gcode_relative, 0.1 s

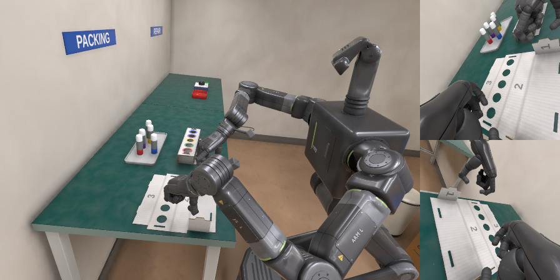R 500 4 883, 12 11 -99, 75 65 16, 25, tips 16 19 107, 17 75 108, 6 44 74, -10 40 66, -21 39 60. L 560 212 883, 2 -5 -100, -72 69 -5, 26, tips 16 -18 106, 16 -75 108, 6 -44 74, -10 -40 66, -22 -40 60. Base. Camera 514 705 1366, -2 -89 -46, -99 -3 10

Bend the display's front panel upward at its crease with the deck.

T1 G91 G1 X4.0 Y10.6 Z-4.7 A0.4 B-0.5 C-2.7 S25.6
T2 G91 G1 X20.5 Y-7.7 Z-3.5 A1.1 B1.0 C2.4 S26.4
